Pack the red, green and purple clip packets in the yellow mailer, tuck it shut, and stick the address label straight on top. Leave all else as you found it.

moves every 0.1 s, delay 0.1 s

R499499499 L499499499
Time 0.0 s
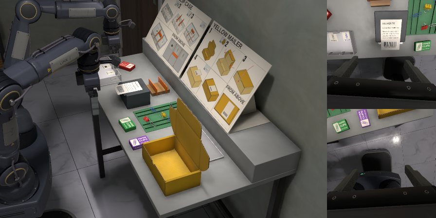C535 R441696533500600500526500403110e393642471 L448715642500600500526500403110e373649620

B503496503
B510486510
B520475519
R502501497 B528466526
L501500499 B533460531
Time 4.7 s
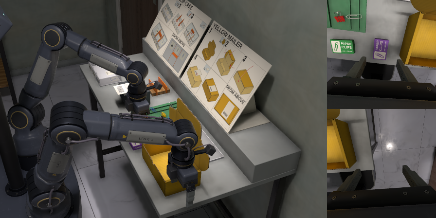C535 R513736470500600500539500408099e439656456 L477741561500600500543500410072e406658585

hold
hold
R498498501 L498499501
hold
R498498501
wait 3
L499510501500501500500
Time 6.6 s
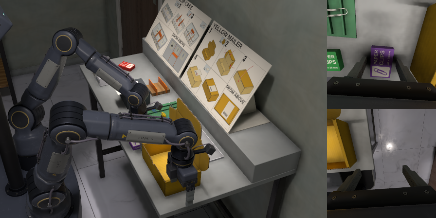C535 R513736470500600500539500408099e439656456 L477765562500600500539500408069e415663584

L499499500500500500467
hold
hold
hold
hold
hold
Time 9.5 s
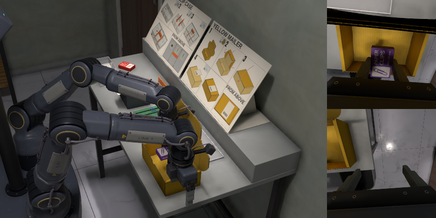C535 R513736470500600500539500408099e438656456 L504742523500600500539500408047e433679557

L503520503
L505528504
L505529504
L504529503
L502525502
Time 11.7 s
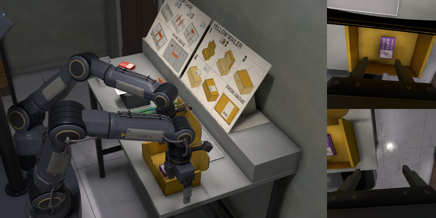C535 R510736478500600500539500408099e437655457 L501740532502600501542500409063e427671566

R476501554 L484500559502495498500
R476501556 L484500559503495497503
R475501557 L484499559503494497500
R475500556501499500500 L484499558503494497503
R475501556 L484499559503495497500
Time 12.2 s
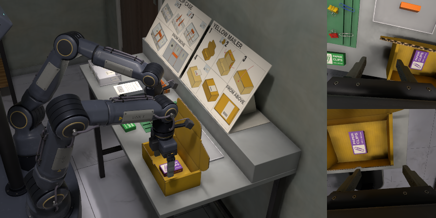C535 R497737508501600500539500408099e438654463 L493739564507600506551502414075e413662582

R474501556 L484499560503495497500
R475501555 L484500558502495498500
R475502557500499501500 L484500559503494498504
R475502556 L485499559503494497500
R475501555 L484499558503495497503
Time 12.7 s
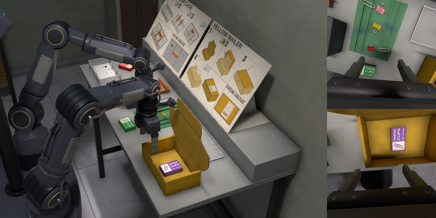C535 R484739539500600499540500409099e443656479 L485740597511599512559503420079e402659593

R475501557 L483499559503495497500
R475501556 L484499558502495497500
R475502556501499499500 L485499559502494497500
R476502555 L484499559503494497504
R477501552 L484499559503495497500
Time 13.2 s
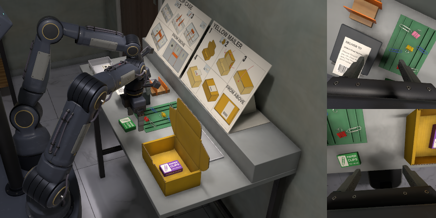C535 R471740570500600500541500409099e444661502 L476740630515597517567503426086e395659601

R479501546 L484499558503495497503
R484501535 L485499557503495497500
R489500524 L484499559503494497500
R494499512 L484499558503494497500
L485499556503495497505
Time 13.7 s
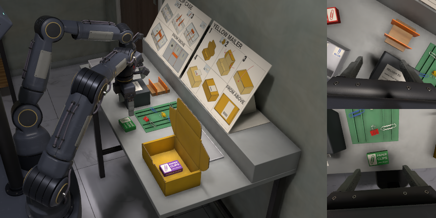C535 R462740590500600500541500409099e442667516 L468740663518596523575502434089e394663609

L485498558503495497500
L485499557503494497500
L484499557503494497500
L484498558503495497504
L485498554503495498500
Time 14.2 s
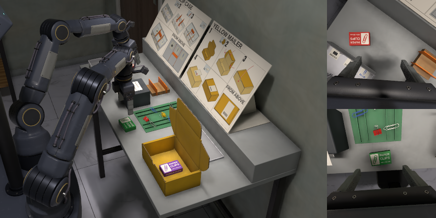C535 R462740591500600500541500409099e442667516 L460740695521593530581501442098e397673621

L487499549503495498500
L490499537503496498500
L492499525502498498500
L496498512
hold
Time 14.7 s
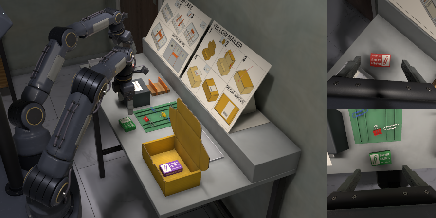C535 R462740591500600500541500409099e442667515 L454740716522592534585500447098e399684630

hold
hold
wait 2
R500500498 L500498498
R500500497 L500498497
hold
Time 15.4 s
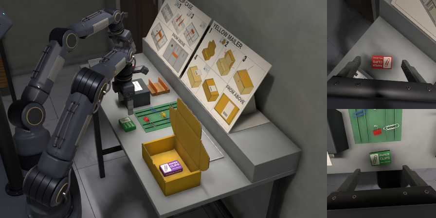C535 R462740590500600500541500409099e442667515 L455740716522591534585500447098e399684630

hold
R500499499
hold
R500503499500499500497
R499514500500498500497
R499524501500498500500
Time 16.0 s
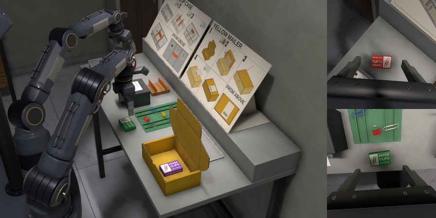C535 R463743590500600500542500409099e443667516 L455740716522591534585500447098e399684630

R499530501500498500500
R500533501500498500500
R500530500
R500526499
R499522499
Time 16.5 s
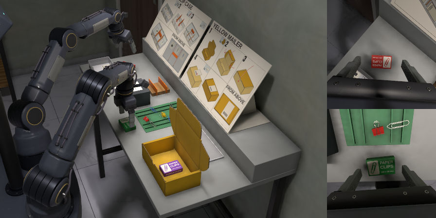C535 R463760591500600500545500411096e445672520 L455740716522591534585500447098e399684630

R499516499
R499507499
hold
hold
R500499499501500500466
hold
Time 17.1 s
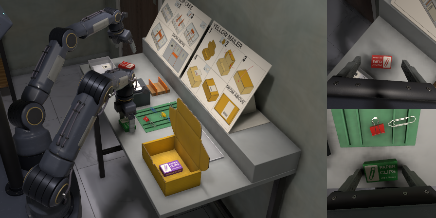C535 R462764591500600500545500410096e446673521 L455740716522591534585500447098e399684630

hold
hold
hold
hold
hold
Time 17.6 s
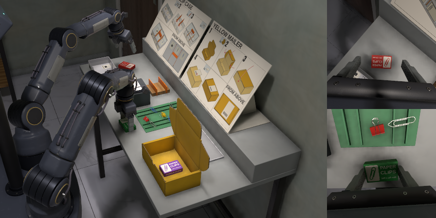C535 R463764591500600500545500410073e446673521 L455740716522591534585500447098e399684630

hold
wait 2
R499484499
R499468499
R500457498
R501454496
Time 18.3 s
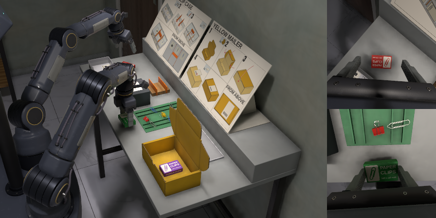C535 R462753591500600501545500411073e444669518 L455740716522591534585500447098e399684630

R508459486
R515468473
R521484463499501500500
R524496458
R526501456500502500500
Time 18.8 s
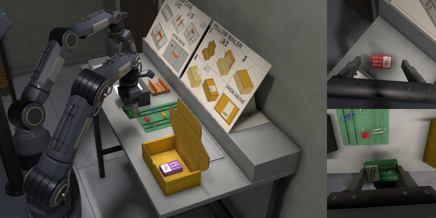C535 R471740576500600500544500410073e445662504 L455740716522591534585500447098e399684630

R526501457
R526501455500501500500
R526501456500501500500
R526501456
R525501456499501500500
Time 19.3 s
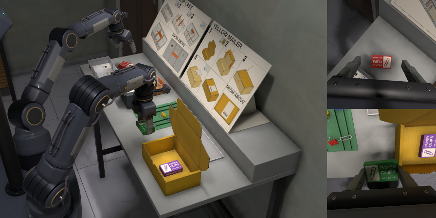C535 R486741553500600501542501409073e447659488 L455740716522591534585500447098e399684630

R526500456499502500500
R526500456
R525501457500501500500
R524501459500501500500
R520500465500501500500
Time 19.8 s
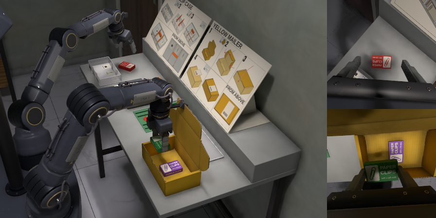C535 R500741530500600500540500408073e448658476 L455740716522591534585500447098e399684630

R514500475
R507500486
hold
hold
hold
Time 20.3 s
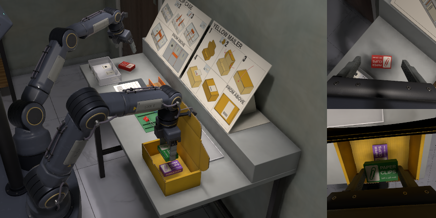C535 R504742523500600500539500408073e448658473 L455740716522591534585500447098e399684630

hold
R503512501
R507524502
R508530502 L500499499
R506530502
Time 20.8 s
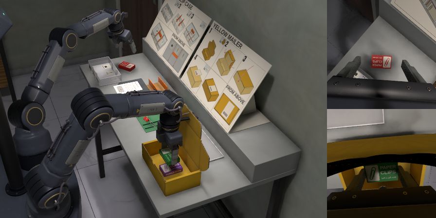C535 R506751524499600500539500408073e452660476 L455740716522591534585500447098e399684630

R503525501
R501517500500500499516
R500508499
hold
hold
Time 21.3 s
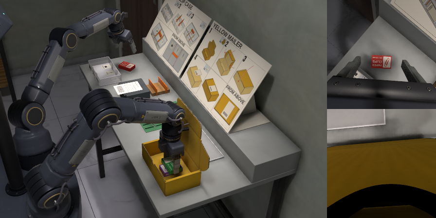C535 R507759525500600500539500408074e455663478 L455740716522591534585500447098e399684630

hold
hold
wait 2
R497487498 L499510497500499500500
R495474497 L499522495500498500500
R494464496 L500529495
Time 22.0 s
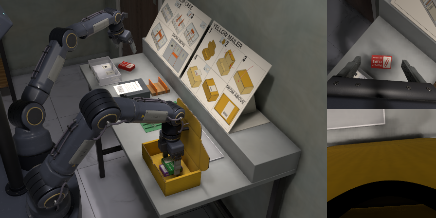C535 R506755524500600500539500408089e453661477 L455743715521592534585500448098e399684630

R495461493500497500491 L500531496501499500500
R498463484500489501500 L499530497
R501466474500480501481 L499527497500499500500
R504471467500475500500 L499523498
R506475466500473500483 L500518499500500500465
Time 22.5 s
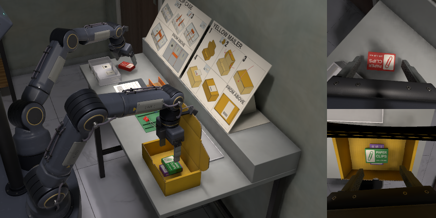C535 R506736516500600500558500419071e445657467 L455760714520591535586500449098e400686631

R506477466500472500500 L500509499
R507478466500471500492
R510479469500471500500
R514481475501472500495
R520483482501471500500
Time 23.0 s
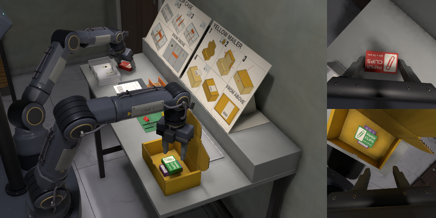C535 R510724498500600501592500460048e442657460 L455763714520591535586500449074e400687631

R524486489502471500496
R530488496503471500500
R533490501503472500500
R534492504503473500500
R532493504503475500496 L499499499
